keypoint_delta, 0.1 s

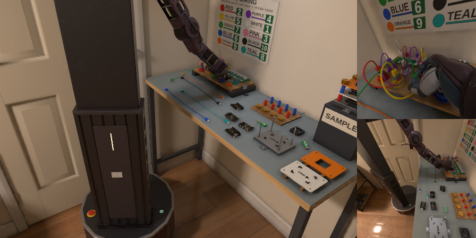R 206 572 1413, -37 66 66, 83 -9 55, 3, tips 18 28 91, 15 49 92, 6 38 53, -9 36 47, -18 35 43. Base. Camera 1446, 0 53 85, 100 -1 0

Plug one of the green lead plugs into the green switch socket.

R500501500503499503496500498t497505497i501498498m500500505r500498505l500498504 B500500500
